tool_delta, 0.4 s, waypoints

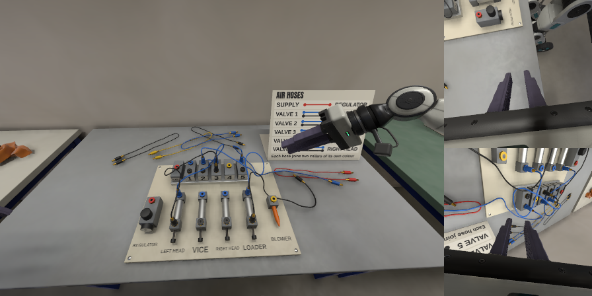R 217 331 351, -64 72 26, -74 -67 1, 27. L -466 313 114, 34 94 -1, 1 -2 -100, 27. Base. Head -1 44. Camera 511, 0 69 72, 100 0 0

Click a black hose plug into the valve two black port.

R506455472501494567500 L500500500 B500500500
